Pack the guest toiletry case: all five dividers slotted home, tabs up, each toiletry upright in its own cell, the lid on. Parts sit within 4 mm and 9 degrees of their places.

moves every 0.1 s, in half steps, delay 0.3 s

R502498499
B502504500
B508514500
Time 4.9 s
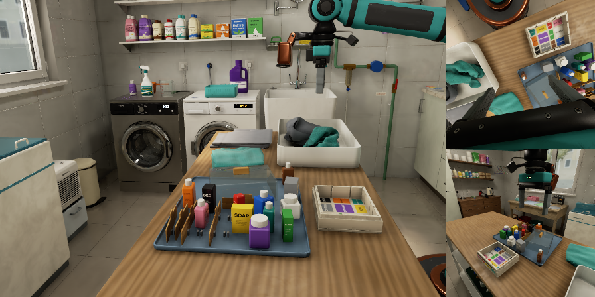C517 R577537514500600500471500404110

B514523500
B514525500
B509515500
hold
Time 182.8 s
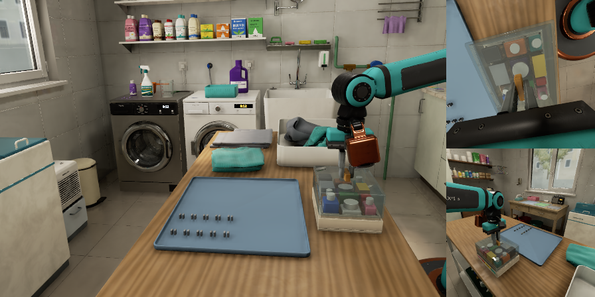C517 R585590468500600500599500483014

R502510499
R503512501
hold
R502498499
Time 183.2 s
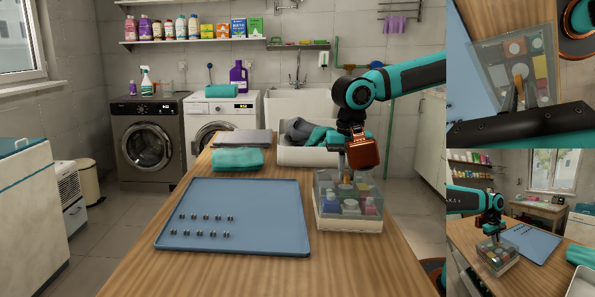C517 R585591468500600500599500484014

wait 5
R503498501500500500510
R503498501500500500509
hold
hold
R503494501500500500514
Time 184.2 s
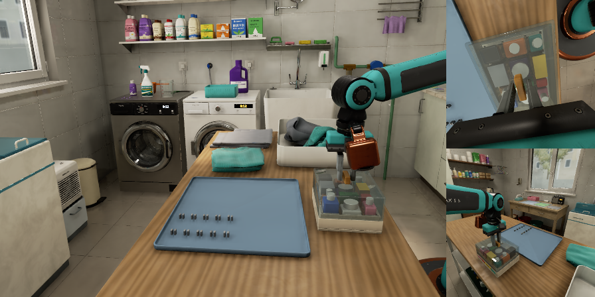C517 R585592468500600500599500483023

R503482501
R503464501500500500540
R502438499500500500540
R502414499500500500540
R502392499500500500540
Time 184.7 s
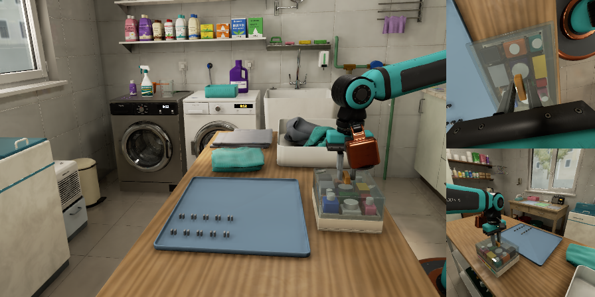C517 R585591469500600500599500483023

R503388501500500500539
R503400501
R503424501
R502454499
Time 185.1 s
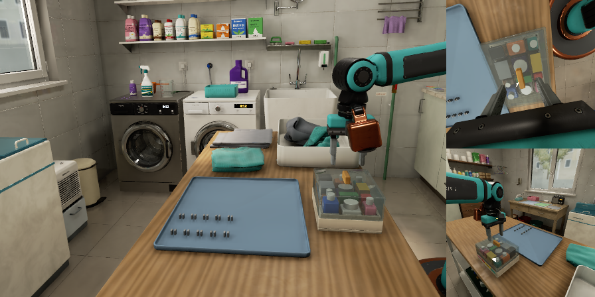C517 R585578468500600500599500484072

R502476499
hold
hold
hold
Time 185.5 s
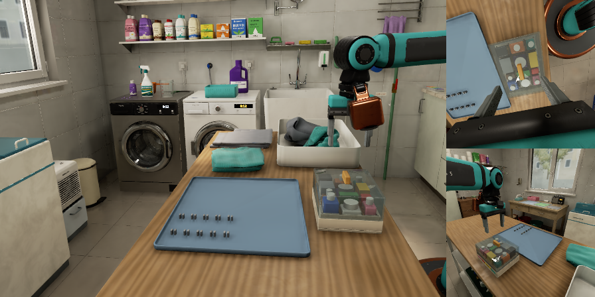C517 R585567468500600500599500484081

hold
hold
hold
hold
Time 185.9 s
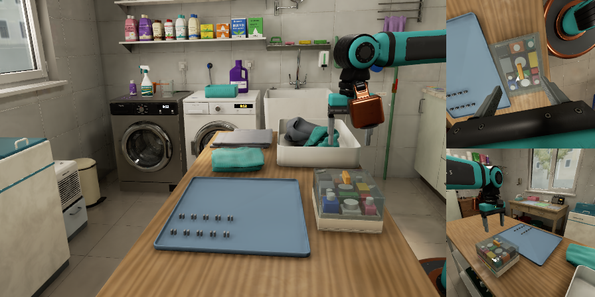C517 R585567468500600500599500483081

hold
hold
hold
hold
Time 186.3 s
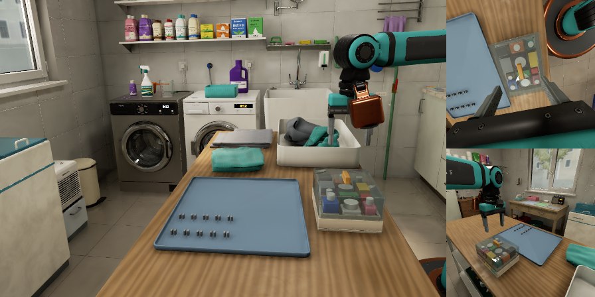C517 R585567468500600500599500483081

done
